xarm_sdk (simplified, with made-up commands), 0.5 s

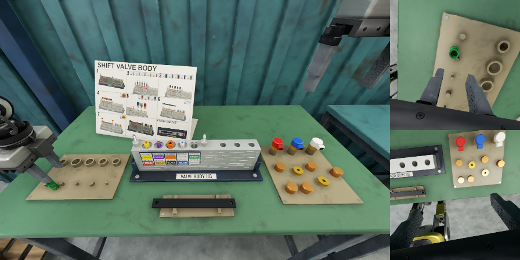R 350 -307 333, 0 0 -100, 0 -100 0, 110. L 424 351 82, 1 0 -100, 99 -13 1, 36. Base. Head -8 40. Camera 124 -11 441, 76 -10 -64, -13 -99 0
right.set_servo_cartesian([350.1, -307.1, 333.0, -179.9, 0.1, 0.1])
right.set_gripper_position(850)
left.set_servo_cartesian([424.4, 351.3, 82.3, 179.5, 0.1, 82.8])
left.set_gripper_position(281)
base.move(0.0, 0.0, 0.0)
head.move(-7.7, 39.9)

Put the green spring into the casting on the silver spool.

right.set_servo_cartesian([350.3, -307.4, 332.6, -180.0, 0.1, 0.1])
left.set_servo_cartesian([422.3, 380.3, 70.1, 179.4, -0.1, 82.9])
